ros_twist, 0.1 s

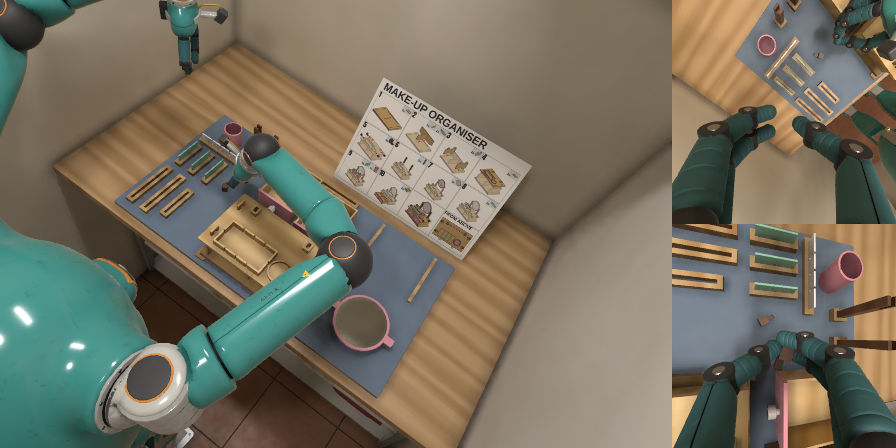R 555 36 111, 23 43 -87, 96 5 28, 0, tips 0 -11 145, 12 1 143, -12 13 147. L 581 201 325, 0 1 -100, -78 -63 0, 16, tips 0 17 145, 12 -16 146, -12 -16 146. Base. Camera 21 -417 1020, 52 17 -84, 55 -81 17

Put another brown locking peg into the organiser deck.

right_twist: {linear: {x: -0.166, y: -0.054, z: 0.093}, angular: {x: -0.01, y: -0.18, z: 0.81}}
right_gripper: {position: 0.000}
right_thumb: {thumb_x: 0.000, thumb_y: 0.000, thumb_z: 0.000}
right_index: {index_x: 0.000, index_y: 0.000, index_z: 0.000}
right_middle: {middle_x: 0.000, middle_y: 0.000, middle_z: 0.000}
left_twist: {linear: {x: 0.000, y: 0.000, z: 0.000}, angular: {x: 0.00, y: 0.00, z: 0.00}}
left_gripper: {position: 0.016}
left_thumb: {thumb_x: 0.000, thumb_y: 0.000, thumb_z: 0.000}
left_index: {index_x: 0.000, index_y: 0.000, index_z: 0.000}
left_middle: {middle_x: 0.000, middle_y: 0.000, middle_z: 0.000}
cmd_vel: {linear: {x: 0.000, y: 0.000}, angular: {z: 0.00}}
